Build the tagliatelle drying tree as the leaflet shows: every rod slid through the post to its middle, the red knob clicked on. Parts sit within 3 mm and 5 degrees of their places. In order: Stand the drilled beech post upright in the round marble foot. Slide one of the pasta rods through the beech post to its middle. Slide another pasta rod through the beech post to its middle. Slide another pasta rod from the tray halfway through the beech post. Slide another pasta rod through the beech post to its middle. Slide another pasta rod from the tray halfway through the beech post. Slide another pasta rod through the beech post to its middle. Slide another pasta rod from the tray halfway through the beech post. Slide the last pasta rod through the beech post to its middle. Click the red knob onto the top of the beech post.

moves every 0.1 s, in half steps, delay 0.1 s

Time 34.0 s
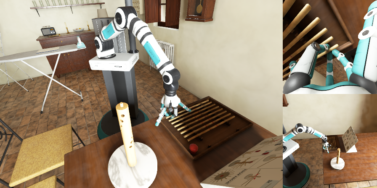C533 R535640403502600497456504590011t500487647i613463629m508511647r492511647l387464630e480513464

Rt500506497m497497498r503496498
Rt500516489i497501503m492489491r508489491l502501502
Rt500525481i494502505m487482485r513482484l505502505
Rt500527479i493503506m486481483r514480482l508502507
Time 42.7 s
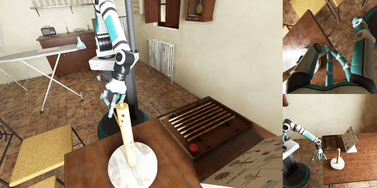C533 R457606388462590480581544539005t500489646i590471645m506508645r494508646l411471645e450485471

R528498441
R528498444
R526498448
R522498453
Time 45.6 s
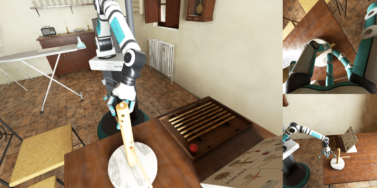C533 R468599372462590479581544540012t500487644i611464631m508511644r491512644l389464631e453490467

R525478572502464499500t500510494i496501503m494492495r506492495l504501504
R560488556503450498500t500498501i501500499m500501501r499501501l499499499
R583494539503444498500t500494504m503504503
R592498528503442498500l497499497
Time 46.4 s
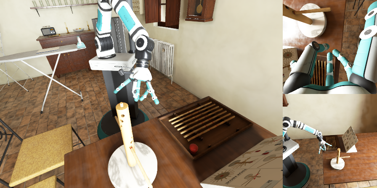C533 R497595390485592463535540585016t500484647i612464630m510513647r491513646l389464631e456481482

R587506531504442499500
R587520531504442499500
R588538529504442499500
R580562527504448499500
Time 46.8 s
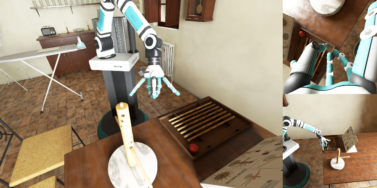C533 R517599396502593463495537593017t500483647i612464629m510513647r490513646l389464631e462483483

R567586523503456498500
R553594518502464499500
R541586516502472499500
R531572511502480499500
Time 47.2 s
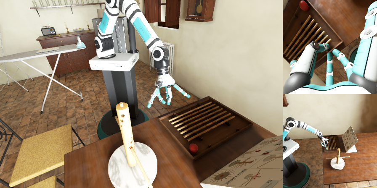C533 R532617401512594467466535587017t500483647i612464629m510513647r490513646l389464631e471492476

R520558501500488500500
R512544497499492498500
R507534496
R502522496
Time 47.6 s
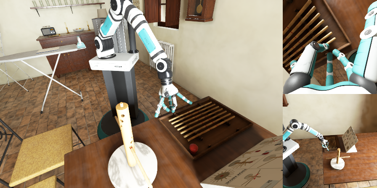C533 R536629401515594469459535584017t500483647i612464629m510513647r490513646l389464631e475499472

R499510498
R500500500500500500500
hold
hold
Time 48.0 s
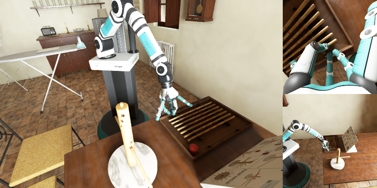C533 R537631400515594469459535584017t500483647i612464629m510513647r490513646l389464631e476500472

hold
R500510500
R502522496
R503524493502498499500
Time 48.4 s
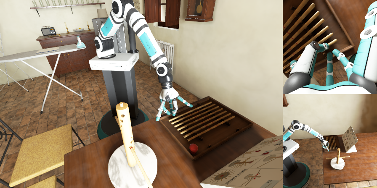C533 R537634400515594469459535584017t500483647i612464629m510513647r490513646l389464631e477502470

R503520493
R502518496
R502518496
R502514496
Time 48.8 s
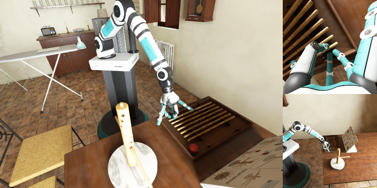C533 R538638398516594470458534584017t500483647i612464629m510513647r490513646l389464631e478506468

R501512497
hold
hold
Rt500502500m499499500r501500501l498500498
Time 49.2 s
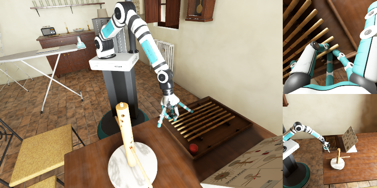C533 R538640397516594470458534584017t500484647i612464629m510513647r490513646l389464631e479507467

Rt500505500m497496500r502497501
Rt500505500r503496500
Rt500505500m497496500r503495500l497499497
Rt500500499m499499499r504495499
Rt500507496i499500500m496495497r503495497l497499497
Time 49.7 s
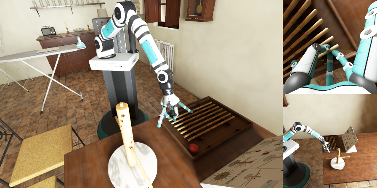C533 R538640397516594470458534584010t500487648i612464629m508510648r493510648l390465632e479507467

Rt500518488i495501504m491488490r509488490l500499500
Rt500527481i494502505m486481484r513482484l503501502
Rt500527480i494502505m486480483r514480483l506502504
R498490504i494502505l507502505
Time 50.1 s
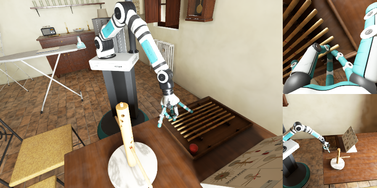C533 R538640397516594470458534584006t500489646i608465633m506509646r494509646l392465634e479507467

R497480507i494502505l506502505
R497468507i494502504l506502504
R497460507i494502504l506502504
R496456505i493502504r513480483l506502504
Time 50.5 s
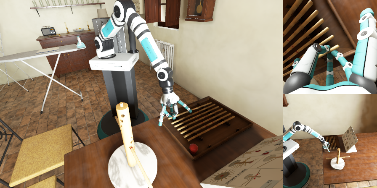C533 R538636398516594470458534584005t500489646i601467639m506509646r494509646l400468640e477503470

R498452504i493502504l507502504
R498454501i493502504
R498460501i494502503m488480484l503501502
R498476501i495502503l503501501
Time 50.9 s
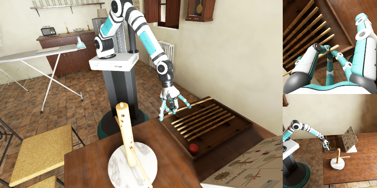C533 R538627399516594470458534584005t500489646i593470643m506509646r494509646l407470644e475498472

hold
hold
R483494506500506500500r512480483l502501501
R462488511499512498500
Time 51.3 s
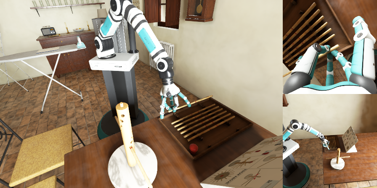C533 R538625398516594470458534584005t500489646i590471645m506509646r494509646l410471645e474498473

R442482514499516498500
R430482517499518498500
R418478520501524497500
R407476522501528497500
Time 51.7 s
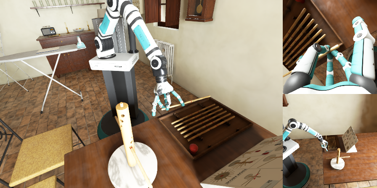C533 R524622401513594467470535589005t500489646i589471645m506509646r494509646l411471645e467489477

R403474523501528497500
R402474521499528498500
R402474521499530498500
R403472523499530498500
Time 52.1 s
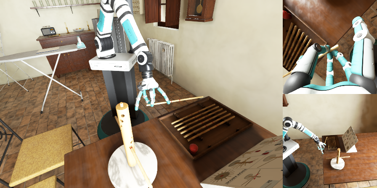C533 R503616406508593465490536593005t500489646i589471645m506509646r494509646l411471645e456481483

R403470523497532499500
R402470521498534501500
R403468520498534501500
R404466517498534501500
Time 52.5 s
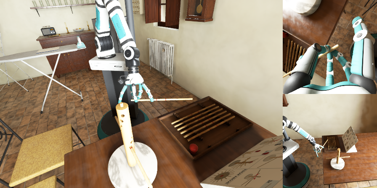C533 R482610410500593462513537592005t500489646i589471645m506509646r494509646l411471645e446474491

R403462513498534501500m488480484r511479484
R405460507498534501500
R405460500498534504500
R404464496498534504500
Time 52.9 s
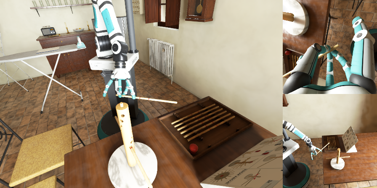C533 R461603412491592462536538585005t500489646i589471645m506509646r494509646l411471645e437470499

R404472484497532502500
R403482475497530502500
R403490468498524504500
R404494462496520505500
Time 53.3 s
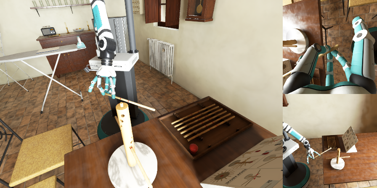C533 R440598408481591464554541574005t500489646i589471645m506509646r494509646l411471645e433469500

R409496456496516505500
R416498455498510504500m489479484r511479483
R429500458498506501500
R445506464
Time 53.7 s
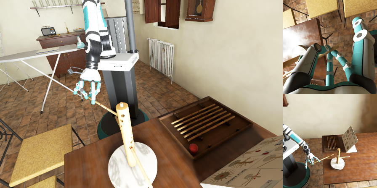C533 R422598399475590465560543568005t500489646i589471645m506508646r494509646l411471645e429471494

R471512474
R492516484
R500510493
hold
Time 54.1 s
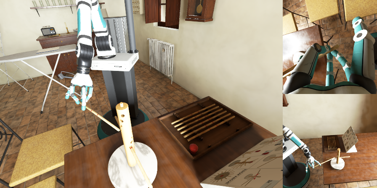C533 R416601393475590465560543567005t500489646i589471645m506508645r494508646l411471645e429473488

R499498503
hold
hold
R501500502
R503498498
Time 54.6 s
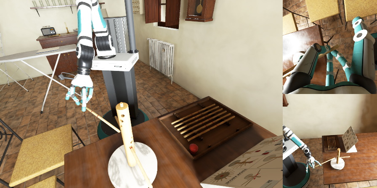C533 R417601393475590464560543567005t500489646i589471645m506508645r494508646l411471645e429473488

R506498494
R507498493
R506498494m490479484r510479483
R506498494
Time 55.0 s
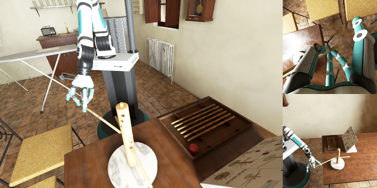C533 R418601392475590464560543567005t500489646i589471645m506508645r494508646l411471645e429473487

R506498494
R506498494
R506498494
R506498494
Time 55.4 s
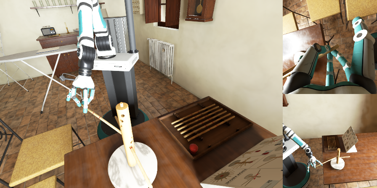C533 R420601390475590464560543567005t500489646i589471645m507508645r494508646l411471645e430474485

R508498495
R508498495
R506498494
R506498494t501526481r509479484
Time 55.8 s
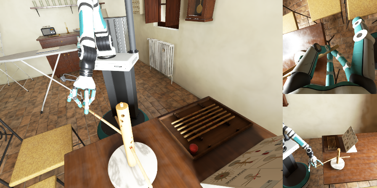C533 R421601388475590464560543567005t500489646i589471645m507508645r494508646l411471645e430474485

R507498496
R507498496
R507498496
R507498496
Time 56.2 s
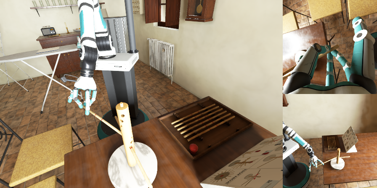C533 R423601386475590464560543567005t500489646i589471645m506508645r494508646l411471645e431475483

R505498497
hold
hold
hold
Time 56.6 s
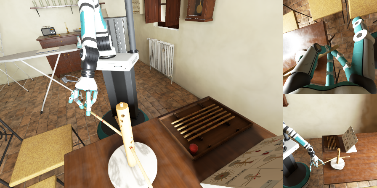C533 R424601386475590464560543567005t500489646i589471645m506508645r494508646l411471645e432475483

R505498497
R513500491
R519502485497502499500
R521502481
R528500477
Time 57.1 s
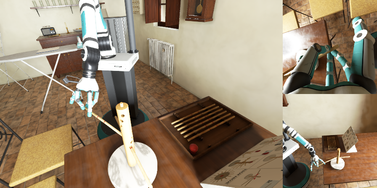C533 R427601383475590464561544567005t500489646i589471645m506508645r494508646l411471645e433476481

R534498471
R542498466
R546498461
R548498459t501526480m491479484r508478484
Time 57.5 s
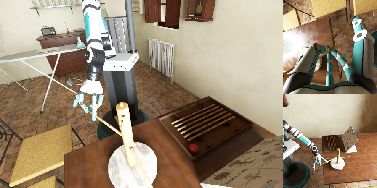C533 R436602376475590464561544566005t500489646i589471645m506508645r494508646l411471645e437481474

R549496458
R551496457
R549498458
R544498462
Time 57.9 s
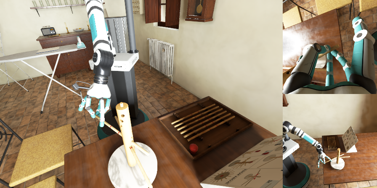C533 R447602366475590464561544566005t500489646i589471645m506508645r494508646l411471645e442486468

R539498465499498498500
R532498472
R526496478
R521496484
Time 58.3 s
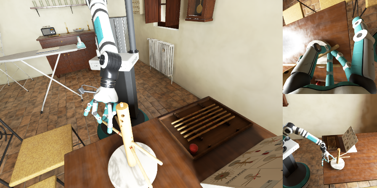C533 R455602359475590464560544567005t500489646i589471645m506508645r494508646l411471645e445490463

R514498489
hold
R500496500
hold
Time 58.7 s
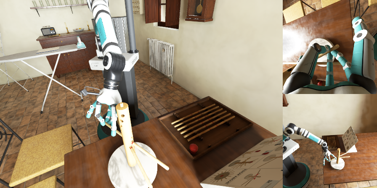C533 R458602356475590464560544567005t500489646i589471645m506508645r494508646l411471645e446492462

Rt501527480m491479486
Rt501521486m492485490r508485489
Rt500507496m498494497r502494497
Rt500499500m500500499r499500500
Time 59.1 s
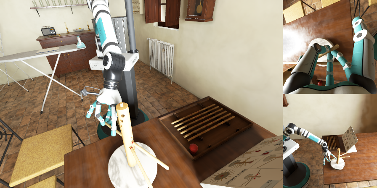C533 R458602356475590463560544567006t500488646i589471645m507508646r494509646l411471645e446492462

hold
Rt500500499m500501499r499501499
Rt500500499m501501499
Rt500498499m502502500r498502500
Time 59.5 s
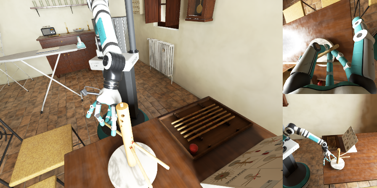C533 R458602356475590463560544567010t500486647i589471645m507510645r493510646l411471645e446492462

Rt500495499i508497496m503504500r496506500l492497496
Rt500494500i513496492m503505501r495506501l487496492
Rt500496500i518494488r497504500l487496492
R499496503t500499501i515495489r499502501l487496491
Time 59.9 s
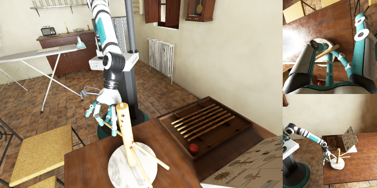C533 R458602356475590463560544567022t500480646i600468639m511514646r489515646l401468640e446492462

R502488506i511496492l489496492
R503478512i507498494m500500501r501500501l490496492
R494470520m500501501
R479466530t500507497i500500499m497496498r504495497l498500498
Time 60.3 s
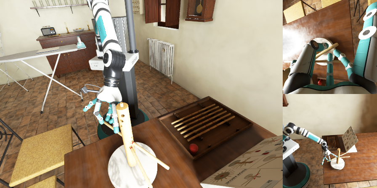C533 R458599358476590463560544567022t500481647i611464631m511515646r489516647l390464631e446491464

R459464543t500502500i501499499m499499500r501498500l498500498
R453466552500498500500t500504498m498497498r502496498l499500500
R500476555499484503500t500508496i497501502m495493496r505493496l504501503
R559490554498468504500t500501500i500501500m500499500r500499500l500499500
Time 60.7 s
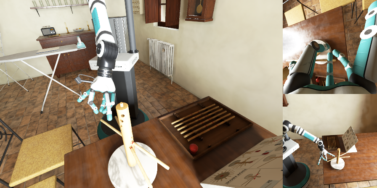C533 R451592367476590462559544568015t500485645i613463629m509513645r491512646l387463629e442483472

R599504550496458505500t500504498i497501503m498497498r502497498l502500501
R608512544496456505500t500494504i503499498m502504503r497504503l496499496
R610520541498456504500
R610528541498456504500
